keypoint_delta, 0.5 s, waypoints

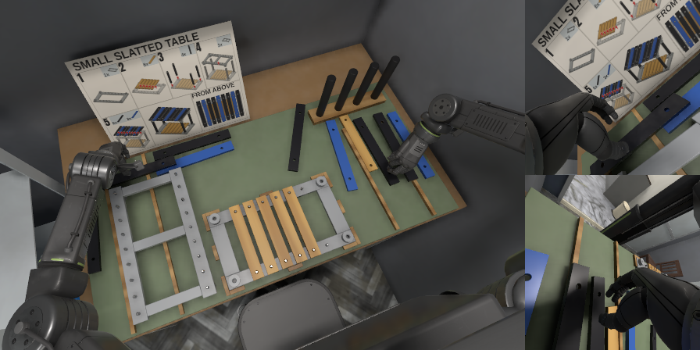R 394 782 368, -23 95 23, -35 14 -93, 26, tips 12 20 105, 20 58 106, 5 58 105, -9 34 55, -18 33 50. L -357 748 340, 0 100 0, 35 0 -94, 38, tips 13 -14 104, 20 -65 105, 6 -64 105, -9 -34 55, -19 -34 49. Base. Camera 847, 2 92 38, 100 -2 0

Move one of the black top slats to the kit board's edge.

R499517499503499504500500496t500500500i500500500m500500500l500500500 L500500500499500505502500496t500500500i500500500m500500500r500500500l500500500 B500500500
